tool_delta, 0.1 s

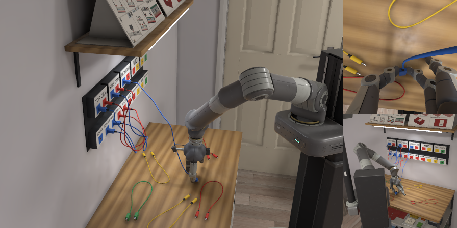R 106 1038 1554, -3 100 0, 13 0 99, 14, tips 0 -12 176, 30 76 183, 0 25 179, -30 122 159. Base. Camera 1852, 0 42 91, 100 -1 0

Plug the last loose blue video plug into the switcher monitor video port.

R501500499500500500486t500533480i500526489m500447468r500492506
